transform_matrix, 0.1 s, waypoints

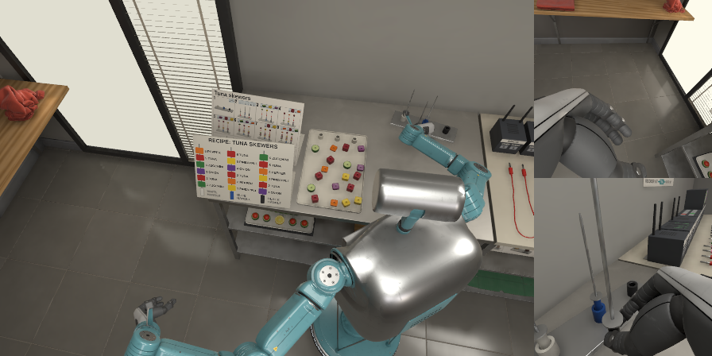R 512 -549 101, 62 -30 -72, -44 -90 -1, 3, tips 16 33 124, 16 56 125, 7 45 63. L 218 684 340, 37 -64 -67, -52 -74 42, 36, tips 15 -21 125, 21 -72 126, 4 -72 125. Base. Camera -176 470 1433, 49 -19 -85, -45 -89 -6
right matrix: 0.650 -0.436 0.622 0.512 -0.319 -0.900 -0.297 -0.549 0.689 -0.006 -0.725 0.101; gripper: 0.003; thumb: 0.016 0.033 0.124; index: 0.016 0.056 0.125; middle: 0.007 0.045 0.063
left matrix: 0.769 -0.522 0.369 0.218 -0.195 -0.741 -0.642 0.684 0.608 0.422 -0.672 0.340; gripper: 0.036; thumb: 0.015 -0.021 0.125; index: 0.021 -0.072 0.126; middle: 0.004 -0.072 0.125
base: 0.000 0.000 0.000

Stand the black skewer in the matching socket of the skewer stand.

right matrix: 0.646 -0.439 0.624 0.489 -0.317 -0.898 -0.305 -0.598 0.695 -0.001 -0.719 0.102; gripper: 0.001; thumb: 0.016 0.042 0.121; index: 0.018 0.048 0.122
left matrix: 0.767 -0.532 0.360 0.218 -0.206 -0.734 -0.647 0.684 0.608 0.422 -0.673 0.340; gripper: 0.035; thumb: 0.015 -0.022 0.125; index: 0.021 -0.073 0.126; middle: 0.005 -0.073 0.125
